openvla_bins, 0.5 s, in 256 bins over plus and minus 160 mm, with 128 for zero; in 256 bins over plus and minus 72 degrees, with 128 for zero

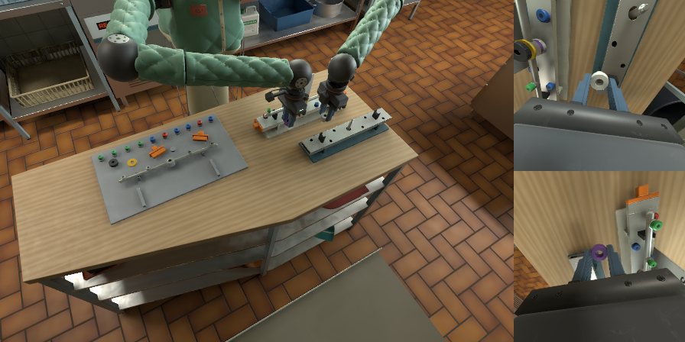R 115 -185 1072, -5 54 84, -47 -75 46, 27. L 259 -213 1099, -5 55 83, 47 75 -46, 31. Base. Camera 938, 5 -55 -84

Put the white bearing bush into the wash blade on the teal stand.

211 122 126 128 128 128 1 211 114 130 128 128 128 49 128 128 128
